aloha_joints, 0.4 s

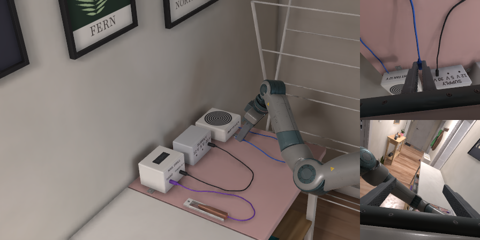R joints 85 18 -40 132 -88 60 6, 352 124 1300, -8 95 -29, 93 18 31, 128. L joints 55 22 -35 85 29 -98 37, 802 248 874, 46 8 -88, -15 99 1, 11. Torso joints 656. Camera -134 1446 1890, 62 -59 -52, -71 -70 -6
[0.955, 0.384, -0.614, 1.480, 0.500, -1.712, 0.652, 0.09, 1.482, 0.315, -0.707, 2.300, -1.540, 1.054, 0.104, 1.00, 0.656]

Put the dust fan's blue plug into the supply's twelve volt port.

[0.930, 0.527, -0.531, 1.413, 0.573, -1.623, 0.515, 0.00, 1.482, 0.315, -0.707, 2.300, -1.539, 1.054, 0.104, 1.00, 0.656]
